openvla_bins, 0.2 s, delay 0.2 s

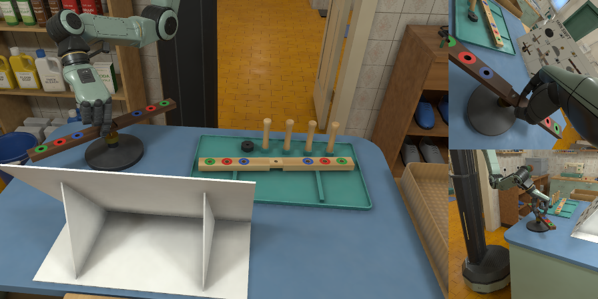R -333 -59 941, -12 84 53, 62 48 -62, 15, tips 20 33 148, 21 80 150, 9 54 75, -13 52 68. Camera 1480, 0 -79 -61

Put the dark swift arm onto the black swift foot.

128 132 131 128 128 128 1 128 128 128 128 128 128 128 128 128 128 128 128
